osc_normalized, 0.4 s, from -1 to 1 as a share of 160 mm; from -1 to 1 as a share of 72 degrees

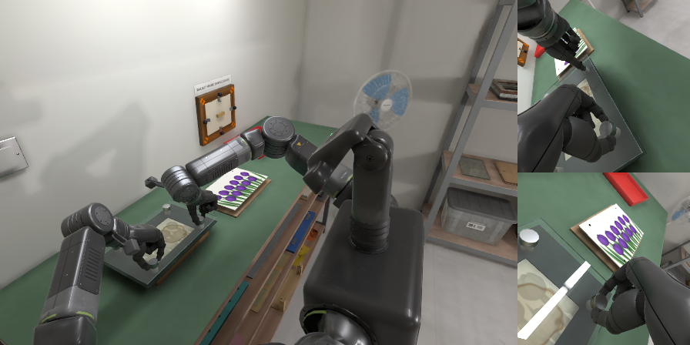R 534 -96 79, 0 0 -100, 20 -98 0, 10, tips 15 29 124, 15 64 126, 7 44 72, -10 40 64, -21 40 58. L 532 105 78, 0 0 -100, 6 100 0, 9, tips 15 -30 124, 15 -65 125, 7 -43 73, -10 -40 65, -22 -39 59. Base. Camera 45 434 652, 41 -77 -50, -88 -47 1

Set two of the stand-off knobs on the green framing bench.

[0.001, -0.002, -0.004, -0.001, 0.001, 0.112, 1.00, -0.003, -0.010, 0.003, -0.003, 0.015, 0.006, 0.000, 0.001, -0.018, 0.001, 0.000, -0.019, 0.000, 0.000, -0.017, 0.002, -0.003, -0.001, -0.001, -0.005, 0.114, 1.00, 0.001, -0.040, -0.008, 0.005, 0.037, -0.009, 0.000, -0.001, -0.024, 0.000, 0.000, -0.018, 0.004, -0.006, -0.014, 0.000, 0.000, 0.000]
